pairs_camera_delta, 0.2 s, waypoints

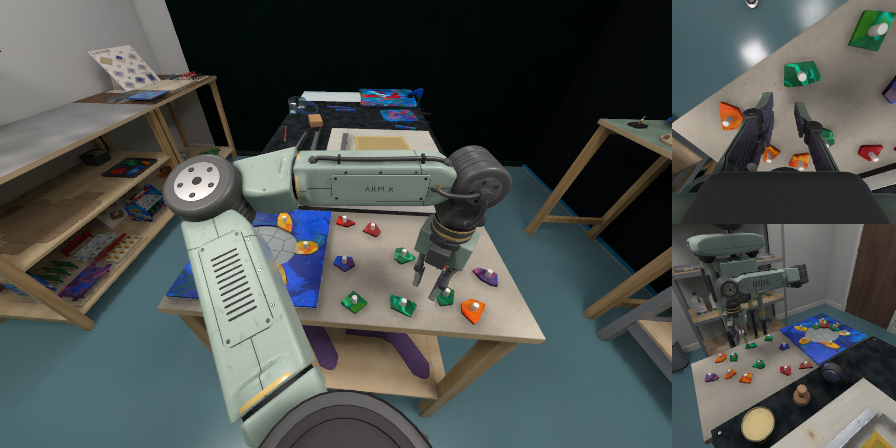R 187 120 496, -1 75 67, -81 -39 43, 27. Base. Camera 495, 0 -74 -67

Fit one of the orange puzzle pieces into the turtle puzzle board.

position x=+60 y=+7 z=-7 rotation rx=+0.0 ry=+9.2 rz=+7.5 | base forward=+0 left=+0 turn_left=+0.0
